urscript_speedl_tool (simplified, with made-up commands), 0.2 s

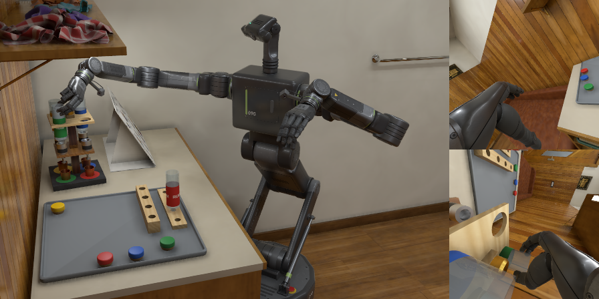R -603 536 1682, -72 53 -44, 54 3 -84, 39, tips 16 19 124, 24 73 125, 6 73 125, -10 43 55, -22 42 51. L 199 529 1352, -25 87 -43, 44 50 75, 96, tips 15 12 123, 21 -106 124, 4 -106 125, -13 -107 122, -28 -104 102. Base. Camera 1665, 1 38 93, 100 -1 0

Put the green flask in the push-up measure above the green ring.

right: speedl(in_tool([0.023, 0.001, 0.017, 0.00, 0.00, 0.00]), a=5)
right: rq_move(191)
right: set_thumb([0.000, 0.000, 0.000])
right: set_index([0.000, 0.000, 0.000])
right: set_middle([0.000, 0.000, 0.000])
right: set_ring([0.000, 0.000, 0.000])
right: set_little([0.000, 0.000, 0.000])
left: speedl(in_tool([0.000, 0.000, 0.000, 0.00, 0.00, 0.00]), a=5)
left: rq_move(0)
left: set_thumb([0.000, 0.000, 0.000])
left: set_index([0.000, 0.000, 0.000])
left: set_middle([0.000, 0.000, 0.000])
left: set_ring([0.000, 0.000, 0.000])
left: set_little([0.000, 0.000, 0.000])
set_base([0.000, 0.000, 0.00])
